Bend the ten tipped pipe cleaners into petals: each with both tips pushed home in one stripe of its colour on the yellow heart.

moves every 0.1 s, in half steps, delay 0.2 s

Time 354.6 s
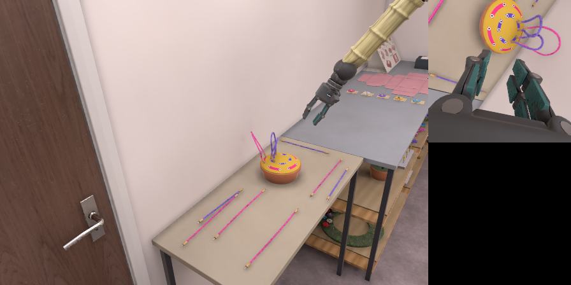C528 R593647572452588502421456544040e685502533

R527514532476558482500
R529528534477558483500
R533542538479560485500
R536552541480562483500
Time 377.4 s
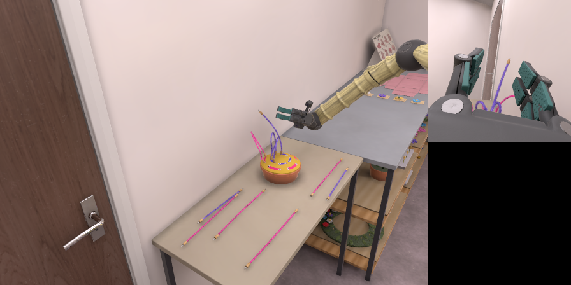C528 R567645574430454445433513573060e681589561

hold
hold
hold
hold
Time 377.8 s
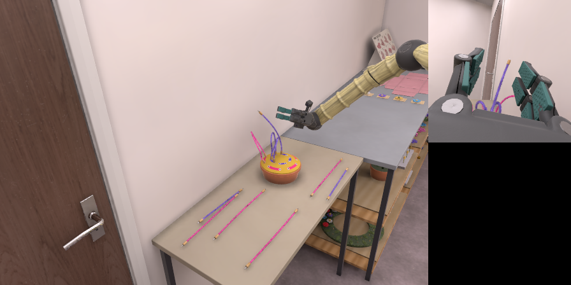C528 R567645574430454445433513573060e681589561

hold
hold
hold
hold
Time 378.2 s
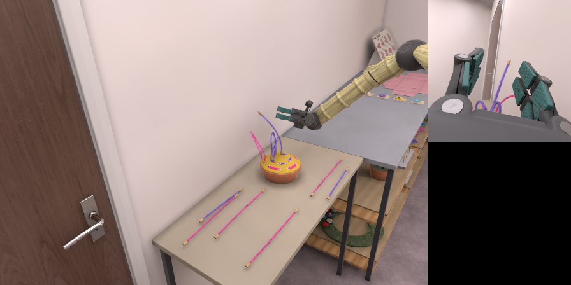C528 R567645574430454445433513573060e681589561

hold
hold
hold
hold
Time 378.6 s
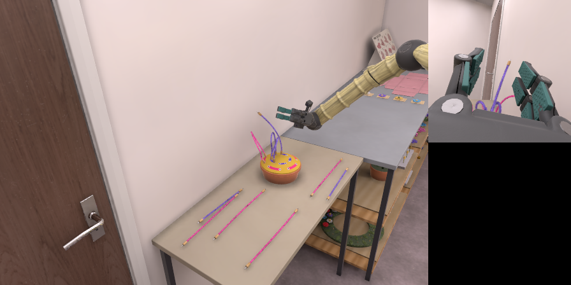C528 R567645574430454445433513573060e681589561

hold
hold
hold
hold
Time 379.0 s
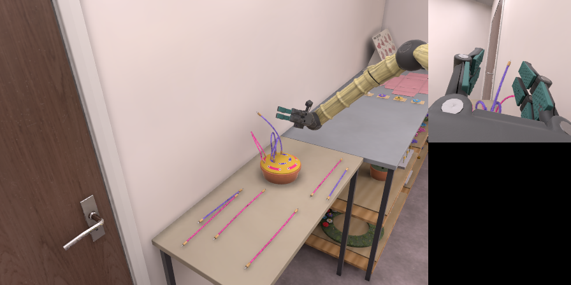C528 R567645574430454445433513573060e681589561

hold
hold
hold
hold
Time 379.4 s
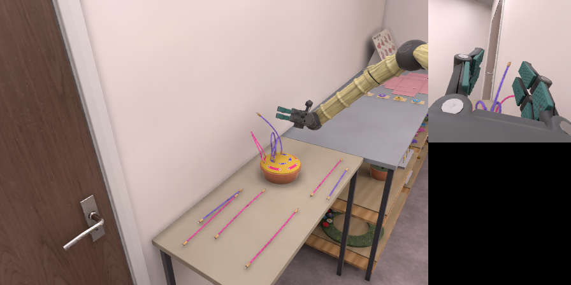C528 R567645574430454445433513573060e681589561

hold
hold
hold
hold
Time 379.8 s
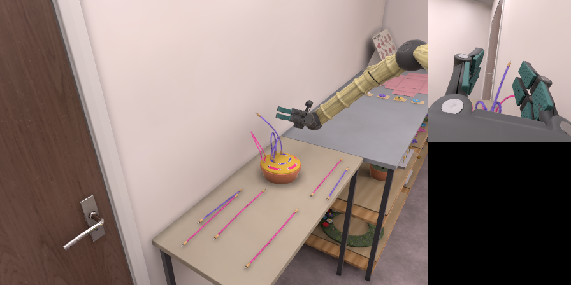C528 R567645574430454445433513573060e681589561

hold
hold
hold
hold
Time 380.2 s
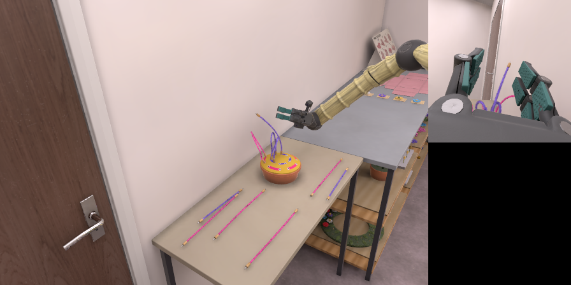C528 R567645574430454445433513573060e681589561

hold
hold
hold
hold
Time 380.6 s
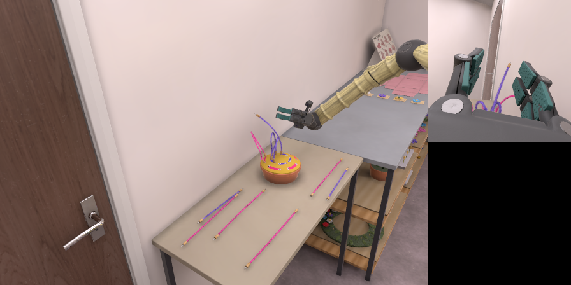C528 R567645574430454445433513573060e681589561

hold
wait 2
R497498497501500499490
R482496490504500487500
R463494481508500477482
